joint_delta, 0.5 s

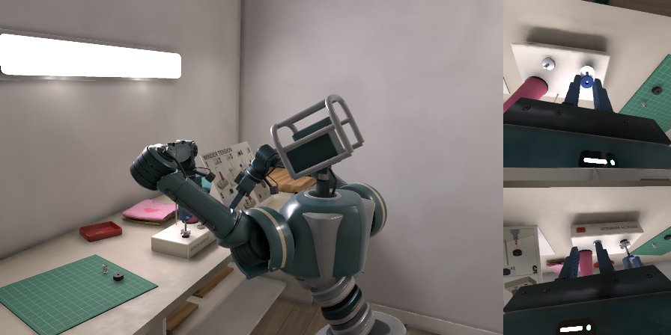R joints 107 19 -73 118 -94 88 -117, 367 44 133, 42 33 -85, -62 78 0, 31. L joints -33 138 52 107 129 -86 68, 399 209 125, 0 0 -100, -33 94 0, 23. Torso joints 223. Base. Camera -648 864 553, 73 -65 -21, -66 -75 3

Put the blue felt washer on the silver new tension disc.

L495500496505495509502497 B500500500
